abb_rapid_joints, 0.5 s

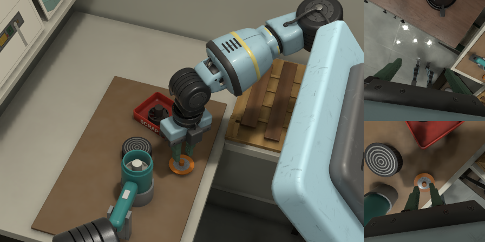R joints -20 104 30 111 92 -69 -96, 419 -454 60, 1 0 -100, -81 -59 -1, 26. L joints 140 20 -94 79 110 -98 60, 540 92 297, 0 0 -100, 0 -100 0, 110. Torso joints 398. Base. Camera 454 472 1151, -2 -69 -73, -100 -4 7
T_ROB_R: MoveAbsJ [-19.9,104.1,29.7,111.3,92.5,-69.0,-96.2], vmax, fine, tool0;
T_ROB_R: g_MoveTo 25.7;
T_ROB_L: MoveAbsJ [140.3,20.3,-93.9,79.5,110.4,-97.8,59.8], vmax, fine, tool0;
T_ROB_L: g_MoveTo 110.0;
Set_torso [397.8];
Set_base [0.0,0.0,0.0];

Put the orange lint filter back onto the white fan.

T_ROB_R: MoveAbsJ [-22.9,105.6,29.1,110.6,91.9,-65.3,-95.5], vmax, fine, tool0;
Set_base [-0.3,-0.1,0.0];
